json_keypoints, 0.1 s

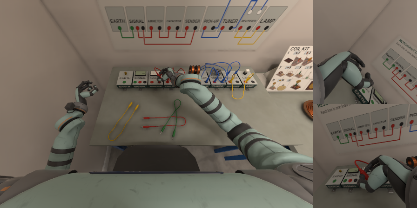R 501 -6 179, 21 80 -56, 97 -25 -1, 0, tips 17 29 90, 16 46 90, 5 37 53. L 434 291 199, 76 -65 0, -65 -76 0, 11, tips 15 -23 90, 14 -57 91, 5 -37 62. Base. Head 0 55. Camera 105 1 577, 50 0 -87, 0 -100 0
{"right": {"points": [475.8, -102.5, 246.3, 490.7, -3.7, 179.1, 510.3, -8.8, 179.0], "thumb": [16.9, 28.8, 90.0], "index": [16.1, 45.8, 89.6], "middle": [5.5, 37.5, 52.9]}, "left": {"points": [342.5, 369.1, 199.3, 423.7, 279.3, 199.2, 444.1, 303.2, 199.3], "thumb": [14.6, -22.8, 90.1], "index": [14.3, -56.8, 91.2], "middle": [5.4, -36.7, 62.2]}, "base": [0.0, 0.0, 0.000], "head": [0.001, 0.962]}

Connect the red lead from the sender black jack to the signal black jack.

{"right": {"points": [500.7, -72.8, 221.1, 518.3, 33.8, 168.0, 537.7, 28.7, 168.1], "thumb": [18.5, 47.9, 79.6], "index": [19.8, 28.9, 75.0]}, "left": {"points": [342.7, 369.4, 199.1, 423.7, 279.5, 199.1, 444.2, 303.5, 199.3], "thumb": [14.5, -22.9, 90.1], "index": [13.8, -57.4, 90.9], "middle": [5.4, -36.8, 61.6]}, "base": [0.0, 0.2, 0.000], "head": [0.000, 0.960]}
